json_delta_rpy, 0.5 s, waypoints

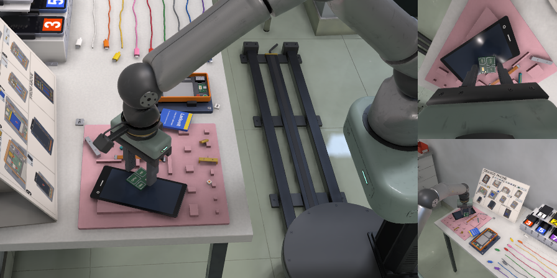R 630 149 34, 0 0 -100, 73 -69 0, 44. Camera 645 898 918, -13 -68 -72, -99 10 8

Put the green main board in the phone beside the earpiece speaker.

{"arm": {"position": {"x": -0.3, "y": -0.4, "z": -10.7}}}
